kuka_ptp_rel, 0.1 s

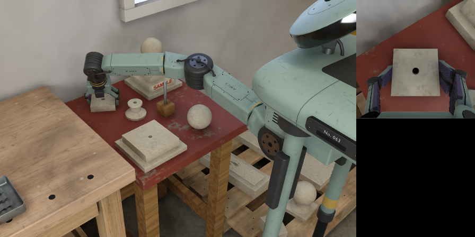R joints 0 101 -102 53 -100 84 82, 927 243 20, 39 -21 -90, -48 -88 0, 96. Torso joints 565. Base. Camera -304 741 889, 66 -46 -60, -58 -82 0

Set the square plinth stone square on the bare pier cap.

PTP_REL {A1 0.17, A2 0.92, A3 0.45, A4 0.12, A5 0.43, A6 0.68, A7 -0.80}
GRIP(76.7)
